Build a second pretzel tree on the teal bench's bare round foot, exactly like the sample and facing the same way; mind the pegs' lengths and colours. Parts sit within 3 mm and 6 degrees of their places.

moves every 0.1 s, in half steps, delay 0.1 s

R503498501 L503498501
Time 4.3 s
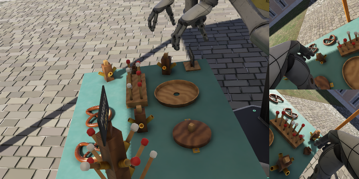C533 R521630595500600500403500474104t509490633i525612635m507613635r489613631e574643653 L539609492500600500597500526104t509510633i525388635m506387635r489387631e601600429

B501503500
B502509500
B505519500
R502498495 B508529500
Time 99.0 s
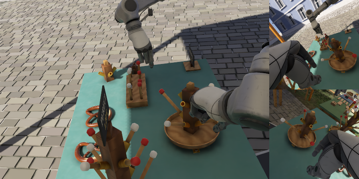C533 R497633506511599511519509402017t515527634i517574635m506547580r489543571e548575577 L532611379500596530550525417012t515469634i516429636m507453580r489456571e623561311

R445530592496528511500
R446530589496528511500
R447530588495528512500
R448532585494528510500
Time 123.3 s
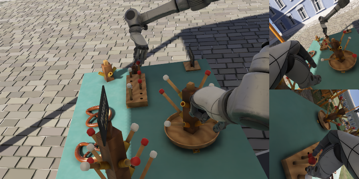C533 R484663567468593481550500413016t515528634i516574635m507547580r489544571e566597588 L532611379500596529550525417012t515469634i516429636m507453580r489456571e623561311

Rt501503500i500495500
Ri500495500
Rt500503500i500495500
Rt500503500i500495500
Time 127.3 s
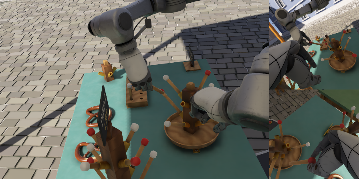C533 R496620439514585550521547414006t516534634i518564635m507548568r489546561e526569506 L532611378500596530550525417012t515469634i516429636m507453580r489456571e623561311

R556528446513506496500
R542526477
R527520500502502499500
R512512512
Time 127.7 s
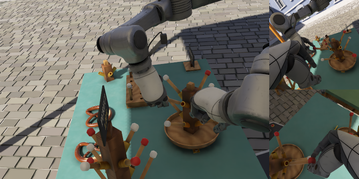C533 R506625427519580557519554418006t516534634i518564635m507548568r489546561e528572493 L532612378500596530550526417012t515469634i516429636m507453580r489456571e623561311

hold
R502498504498500501500
hold
hold
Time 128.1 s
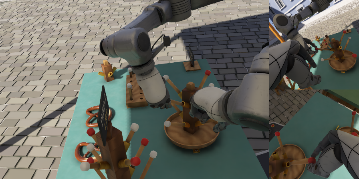C533 R508627428519580557519554418006t516534634i518564635m507548568r489546561e528573495 L532611378500596530550525417012t515469634i516429636m507453580r489456571e623561311

hold
hold
R503498505
R502500508
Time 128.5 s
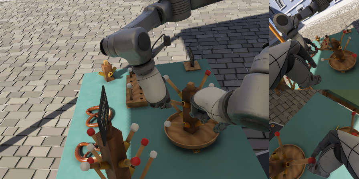C533 R508627427519580557519554418006t516534634i518564635m507548568r489546561e528573495 L532611378500596530550526417012t515469634i516429636m507453580r489456571e623561311

hold
hold
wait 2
R504496503502500499500
R504498505
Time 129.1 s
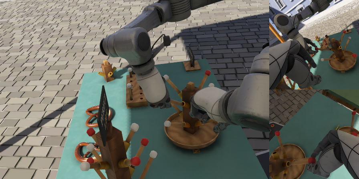C533 R508628428519580557519554418006t516534634i518564635m507548568r489546561e528573496 L532611378500596530550526417012t515469634i516429636m507453580r489456571e623561311

R508502507t503515496i501489497m500501500r500501499
R509506509
R507506510
R506504508t503512496i502486495
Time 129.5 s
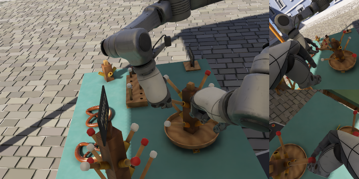C533 R509628429519579558519555418006t516535634i517566636m507548568r489547560e528573497 L532611378500596530550526417012t515469634i516429636m507453580r489456571e623561311

R508504507
hold
hold
R502498504
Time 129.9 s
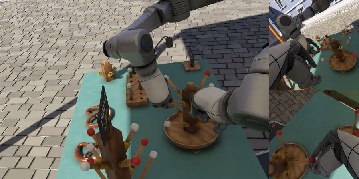C533 R510629430519579558519555418006t516534634i517565635m507549568r489547560e528574498 L532611378500596530550526417012t515469634i516429636m507453580r489456571e623561311

hold
R503500505
R510508511
R514514515
R514518515503500496500
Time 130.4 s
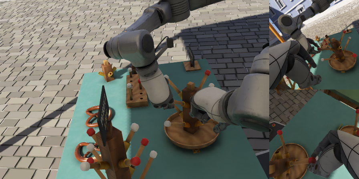C533 R511631431519579558519555418006t516534634i517565635m507549568r489547560e528575499 L532611378500596530550526417012t515469634i516429636m507453580r489456571e623561311

R508516512505500496500t502510497i501490497
R505510506t501503499i501497499
R504502505502500499500t500499500i500501500
hold
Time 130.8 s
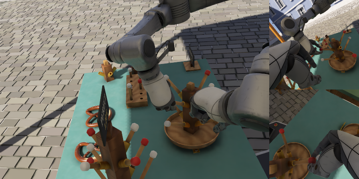C533 R512633432521578559520556420007t516533634i517565635m507549568r489547560e528577500 L532612378500596530550526417012t515469634i516429636m507453580r489456571e623561311

R502498504i500501500
Rt500499500
Rt499497500i499503500
Rt499493500i499508500m500499503r500499503
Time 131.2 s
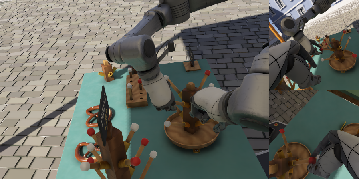C533 R512633432521577560520556420009t516532634i517567636m507549568r489547560e528577500 L532611378500596530550526417012t515469634i516429636m507453580r489456571e623561311

Rm500498505r500499505
Rt500497500m500499508r500499506
R501496502i500501500r500499506
R492488493m500501504r500499505
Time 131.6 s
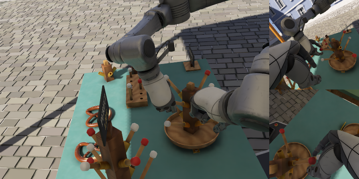C533 R512633432521577560520556420019t515526634i516575636m507547575r489545566e528577500 L532611378500596530550526417012t515469634i516429636m507453580r489456571e623561311

R483478488498500501500m500500502r500498504
R470476506494500505500m500500502r500499503
R459482534488500512500m500500502
R454496569482500518500m500500502
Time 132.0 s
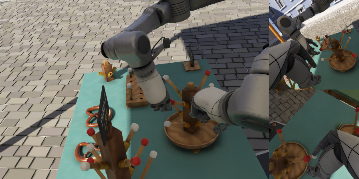C533 R507630432519580558519555418019t515526634i516575636m507547578r489543571e528575498 L532612378500595530550526417012t515469634i516429636m507453580r489456571e623561311

R457510594479500521500m500500502
R461518606477500522500e500520631
R463522607479500521500e511526628
R464522604479500521500
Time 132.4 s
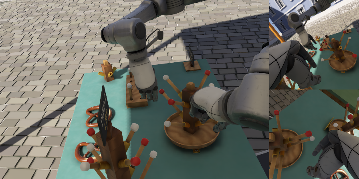C533 R497633450506589545511544411018t515526634i516575636m507547580r489544571e526575522 L532611379500596530550526417012t515469634i516429636m507453580r489456571e623561311

R464522604479500521500
R465524606478500519500
R465526606478500519500
R463526607477500522500
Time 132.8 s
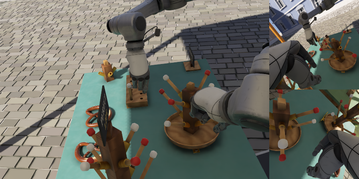C533 R490637468494594533506533406018t515526634i516575636m507547580r489544571e532580548 L532611378500595530550526417012t515469634i516429636m507453580r489456571e623561311

R465526606477502522500
R466526603478502519500
R465526602478500519500
R466530599478500519500
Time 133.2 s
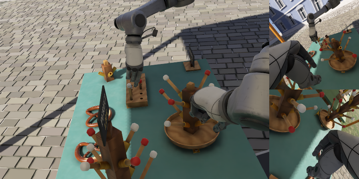C533 R481644492478596516501517401018t515526634i516575636m507547580r489544571e544584569 L532611379500596530550526417012t515469634i516429636m507453580r489456571e623561311

R469532595480500519500
R471538586482500518500
R475540572486500516500
R486538545491502509500
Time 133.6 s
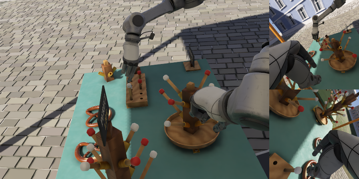C533 R474651510465594503500503400018t515526634i516575636m507547580r489544571e556591582 L532611379500596530550525417012t515469634i516429636m507453580r489456571e623561311

R495530518495502504500
R500516500
R504506498
hold
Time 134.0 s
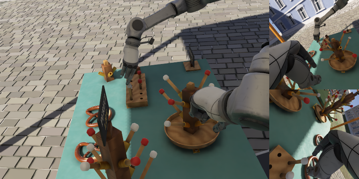C533 R472656514463593500499500400018t515526634i516575636m507547580r489544571e560597583 L532611379500596529550525417012t515469634i516429636m507453580r489456571e623561311

hold
R502498499
hold
R501498497
R502498495
R502498495
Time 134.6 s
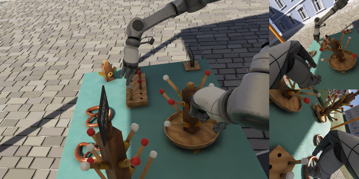C533 R472656514463593500499500400018t515526634i516575636m507547580r489544571e560597583 L532611379500596529550525417012t515469634i516429636m507453580r489456571e623561311

hold
hold
hold
R503512501
R505526502
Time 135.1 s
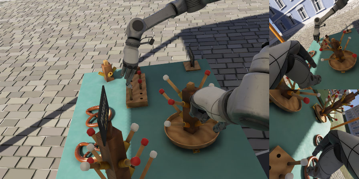C533 R472656513463593500499500400018t515526634i516575636m507547580r489544571e560597583 L532611379500596529550525417012t515469634i516429636m507453580r489456571e623561311

R505534502
R503528501
R503518501
hold
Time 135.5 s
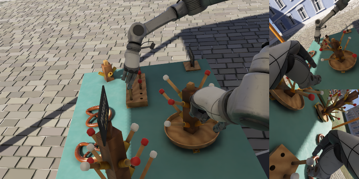C533 R473662514463593500499500400018t515526634i516575636m507547580r489544571e560600582 L532611379500596529550525417012t515469634i516429636m507453580r489456571e623561311

hold
Ri500497500
Rt500504501i500494500
Ri500494500
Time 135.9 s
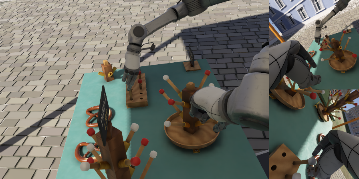C533 R473663514463593500499500400018t515526634i516574636m507547580r489544571e560601582 L532611379500596529550525417012t515469634i516429636m507453580r489456571e623561311

Rt501504500i501494500
Rt501505500i501494500
Rt501505500i501494500
Rt501505500i500494500
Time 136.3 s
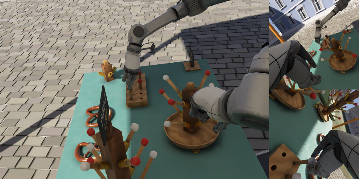C533 R473663514463593500499500400011t515531634i517568636m507547580r489544571e560601582 L532611379500596529550525417012t515469634i516429636m507453580r489456571e623561311

Rt500503499i500495499
Rt500509497i501490496m500500498r500500498
Rt501514495i502486494m500500496r500500497
R502494499t501516495r500500497
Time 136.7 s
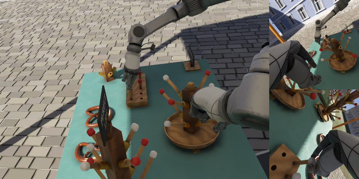C533 R473663514463593500499500400007t515532635i517564636m507547580r489544571e560601582 L532611379500596529550525417012t515469634i516429636m507453580r489456571e623561311

R502480499t501516495i502486495m500500497r500500497
R503462501t501515496m500500497r500500497
R503446501t501515496m500500497r500500497
R502434499500498500500t501515496m500500497r500500497
